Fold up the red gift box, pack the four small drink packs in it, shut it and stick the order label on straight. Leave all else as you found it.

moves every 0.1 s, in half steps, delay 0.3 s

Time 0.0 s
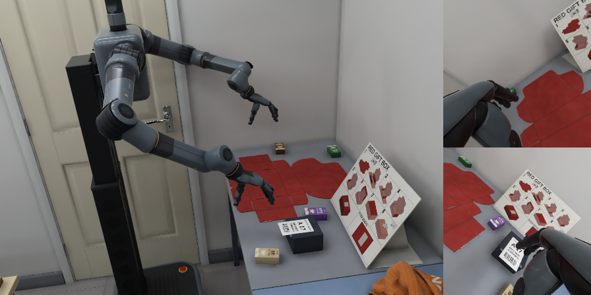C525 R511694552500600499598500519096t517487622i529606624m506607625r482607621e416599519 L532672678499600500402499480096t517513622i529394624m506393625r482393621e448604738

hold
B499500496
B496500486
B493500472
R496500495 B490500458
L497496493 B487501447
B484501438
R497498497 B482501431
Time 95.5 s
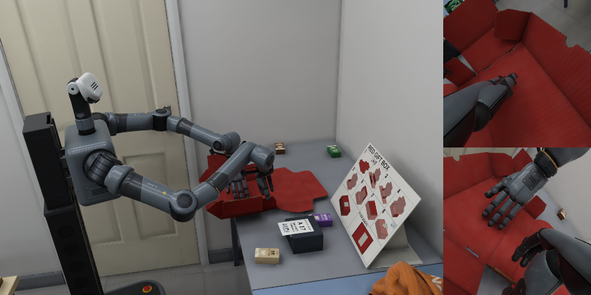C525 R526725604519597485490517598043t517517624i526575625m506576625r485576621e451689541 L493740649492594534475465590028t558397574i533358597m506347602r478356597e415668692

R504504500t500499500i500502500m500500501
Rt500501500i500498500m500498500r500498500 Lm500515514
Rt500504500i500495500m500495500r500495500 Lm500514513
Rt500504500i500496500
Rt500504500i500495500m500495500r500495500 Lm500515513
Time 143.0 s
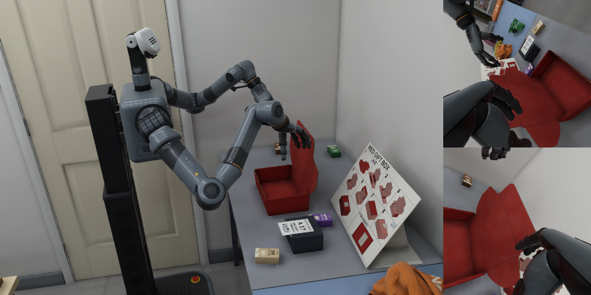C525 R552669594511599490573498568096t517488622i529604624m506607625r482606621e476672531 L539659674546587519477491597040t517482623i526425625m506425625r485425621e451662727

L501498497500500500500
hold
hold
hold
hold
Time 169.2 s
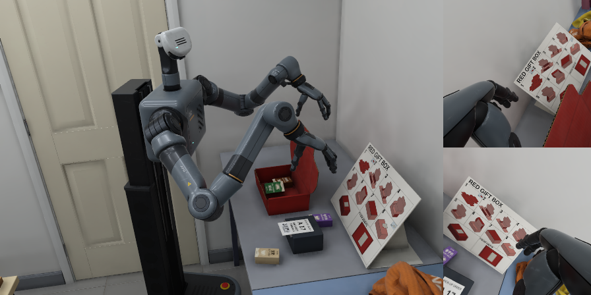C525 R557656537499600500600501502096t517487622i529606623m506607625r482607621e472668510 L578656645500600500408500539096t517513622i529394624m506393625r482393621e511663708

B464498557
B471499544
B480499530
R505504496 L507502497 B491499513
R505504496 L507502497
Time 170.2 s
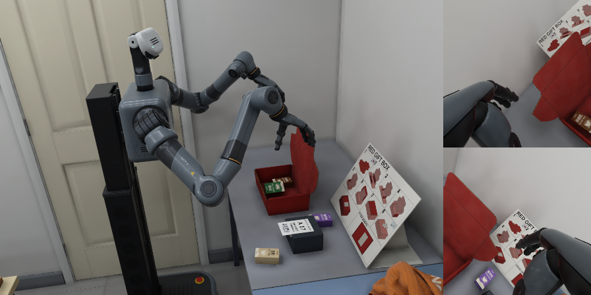C525 R550655576500600500596501528096t517487622i529606623m506607625r482607621e475668528 L541656686500600500401500513096t517513622i529394624m506393625r482393621e457663729

hold
hold
R502500499
R497500499 B500500500
R487522486500504500500
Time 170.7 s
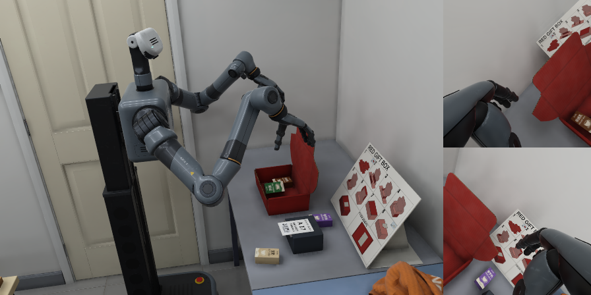C525 R549655576500600500596500528096t517487622i529606623m506607625r482607621e475668528 L540655686500600500401500513096t517513622i529394624m506393625r482393621e457663729

R472558462500510500500
R461580447500514500500
R458584442500516500500
R459584444500516500500
R458586446500516500500
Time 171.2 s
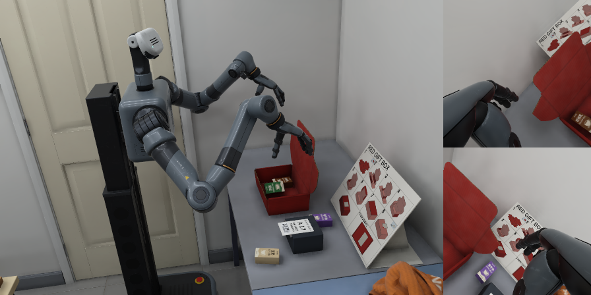C525 R546663571500600500597500524096t517487622i529606623m506607625r482607621e469672526 L540656686500600500401500513096t517513622i529394624m506393625r482393621e457663729

R459586448500516500500
R460586446500516500500
R461586443500518500500
R459586444500518500500
R458586446500516500500
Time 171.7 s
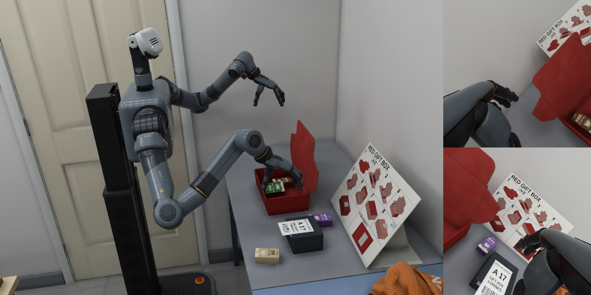C525 R535687555500600500600500508096t517487622i529606623m506607625r482607621e442682520 L540655686500600500401500513096t517513622i529394624m506393625r482393621e457663729

R460586446498516501500
R460586446498516501500
R460584446500516500500
R471562460500512500500
R486528484500506500500
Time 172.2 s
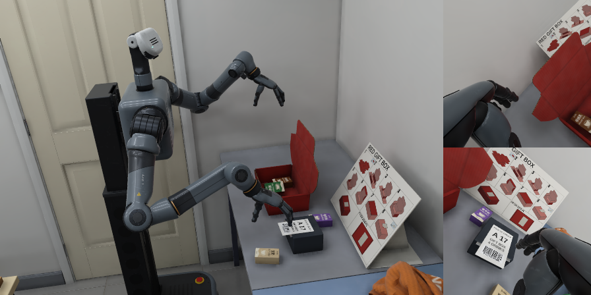C525 R524711539500600500600500492096t517487622i529606623m506607625r482607621e416685523 L540655686500600500401500513096t517513622i529394624m506393625r482393621e457663729

hold
R501500502
hold
hold
hold
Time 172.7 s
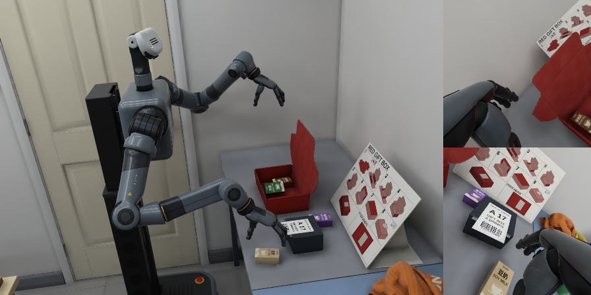C525 R519721532500600500599500485096t517487622i529606623m506607625r482607621e406685526 L540655686500600500401500513096t517513622i529394624m506393625r482393621e457663729

R499498498
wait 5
R500530500
R500560500
R500568500
R500562500
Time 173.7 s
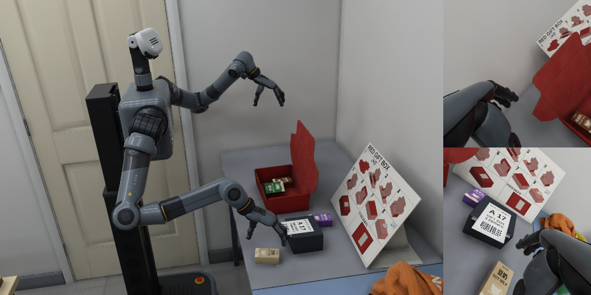C525 R519721532500600500599500485096t517487622i529606623m506607625r482607621e406685526 L540655686500600500401500513096t517513622i529394624m506393625r482393621e457663729

R501554502
R499544503t500509502i499493502m500497500r500497500
R498526501t500514502i499487502m500492500r501492500
Rt500517501i499485501m500488500r501489500
Rt500512500i500496500m500488500r501490499
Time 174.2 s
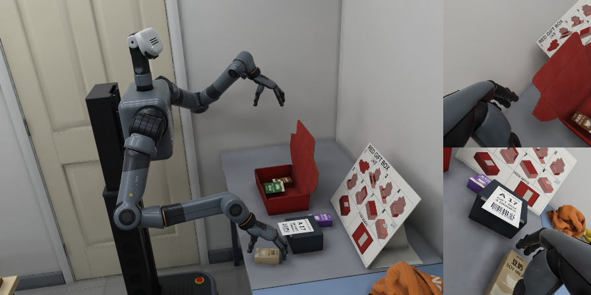C525 R519737532500600500599500485096t517487622i529606623m506607625r482607621e406687530 L540655686500600500401500513096t517513622i529394624m506393625r482393621e457663729

Rt500498500i500505500m500488500r501490499
Rt500505501i500496501m500501500r500495500
Rt501513501i499489501m500499500
Rt501525501i499486501m500499500
Rt501524500m500495500
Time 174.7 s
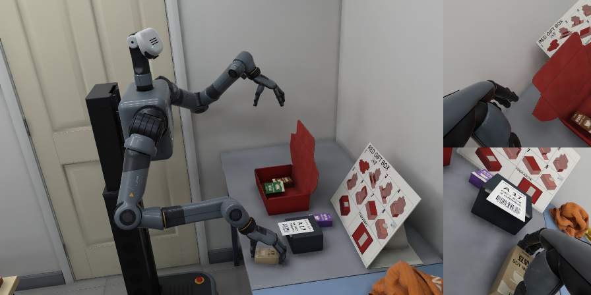C525 R519741532500600500599500485082t517499623i528598625m506596625r483593621e405688531 L540655686500600500401500513096t517513622i529394624m506393625r482393621e457663729

Ri499488501m500494500
hold
hold
R500496500t503521500i499487501
R500480500
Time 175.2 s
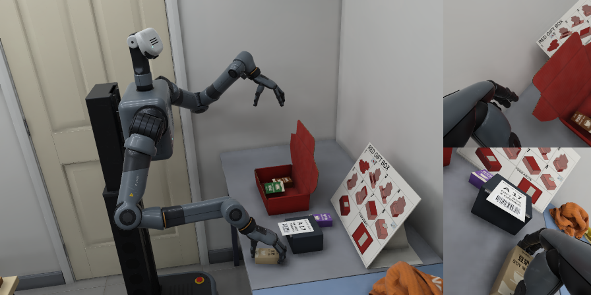C525 R519741532500600500599500485079t516501624i528596625m506597625r483591621e405688531 L540655686500600500401500513096t517513622i529394624m506393625r482393621e457663729

R500458500
R500430500
R502408504
R509408525500498500500
R518424549500496500500
